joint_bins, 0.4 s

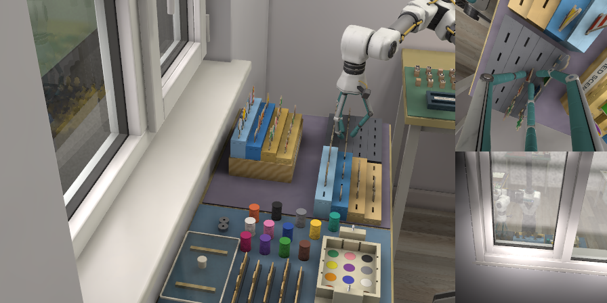R joints 142 46 -102 122 111 -87 68, 590 -148 31, 0 0 -100, 100 10 0, 26, tips 0 -20 199, 17 10 200, -17 10 200. Torso joints 95. Base. Camera 453 1395 937, 26 -80 -54, -95 -31 0

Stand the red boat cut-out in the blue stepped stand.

127 129 128 130 127 129 129 29 128 130 129 125 127 128 131 126 128 128 128 128 128
